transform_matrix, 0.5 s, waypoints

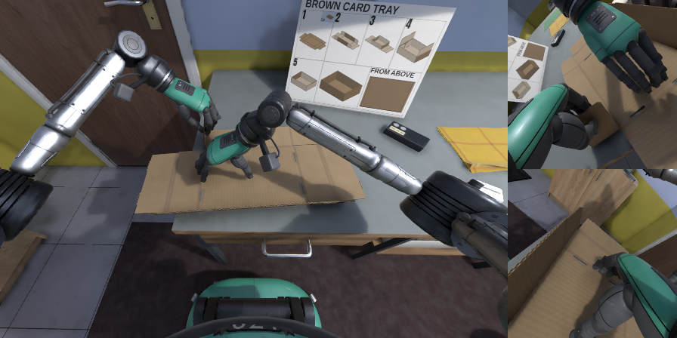R 421 70 813, 0 3 -100, -7 100 3, 96, tips 15 -13 123, 21 106 124, 4 106 125, -13 107 121, -28 104 102. L 551 145 850, 1 0 -100, 7 100 0, 0, tips 15 -48 119, 20 -60 126, 5 -58 125, -12 -56 121, -28 -88 110. Base. Head 0 44. Camera 167 0 1217, 56 0 -83, 0 -100 0
right matrix: -0.998 -0.066 -0.003 0.421 -0.066 0.997 0.028 0.070 0.001 0.028 -1.000 0.813; gripper: 0.096; thumb: 0.015 -0.013 0.123; index: 0.021 0.106 0.124; middle: 0.004 0.106 0.125; ring: -0.013 0.107 0.121; little: -0.028 0.104 0.102
left matrix: -0.998 0.066 0.006 0.551 0.066 0.998 0.001 0.145 -0.006 0.002 -1.000 0.850; gripper: 0.000; thumb: 0.015 -0.048 0.119; index: 0.020 -0.060 0.126; middle: 0.005 -0.058 0.125; ring: -0.012 -0.056 0.121; little: -0.028 -0.088 0.110
base: 0.000 0.000 0.000
head: 0.001 0.767

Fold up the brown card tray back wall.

right matrix: -0.994 -0.106 -0.005 0.415 -0.106 0.994 0.036 0.092 0.001 0.036 -0.999 0.813; index: 0.022 0.106 0.124; ring: -0.013 0.106 0.121; little: -0.028 0.104 0.103
left matrix: -0.999 -0.049 0.005 0.551 -0.049 0.999 0.008 0.185 -0.005 0.008 -1.000 0.850; thumb: 0.018 -0.069 0.107; index: 0.020 -0.039 0.117; middle: 0.005 -0.047 0.119; ring: -0.012 -0.053 0.120
